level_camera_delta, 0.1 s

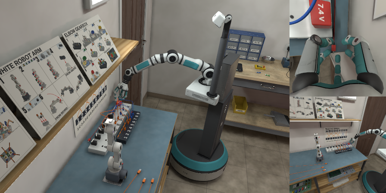R -182 1234 1930, -37 86 -35, -43 17 88, 46, tips 0 -31 146, 29 -9 147, 18 25 147, -18 25 147, -29 -10 146. Base. Camera 1289, 3 53 85, 100 -5 0

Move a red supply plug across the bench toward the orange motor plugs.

R501501497492483506501t500500500i500500500m499499500r501500500l501501500 B500500500
